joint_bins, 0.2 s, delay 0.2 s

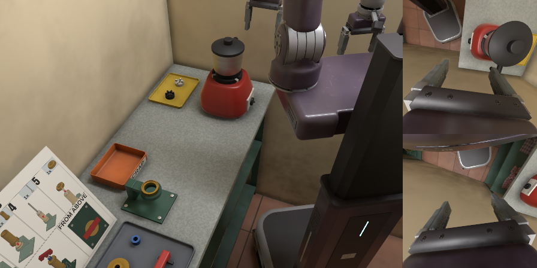R joints -29 -3 23 139 0 22 29, 245 -86 280, 0 0 -100, 0 100 0, 94. L joints -3 16 14 109 -5 47 -24, 388 189 310, -13 8 -99, 51 86 0, 94. Torso joints 823. Base. Camera -675 501 899, 71 -6 -71, -12 -99 -4

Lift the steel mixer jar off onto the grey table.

128 128 128 128 128 128 128 255 144 140 126 115 126 130 113 255 128 128 128 128
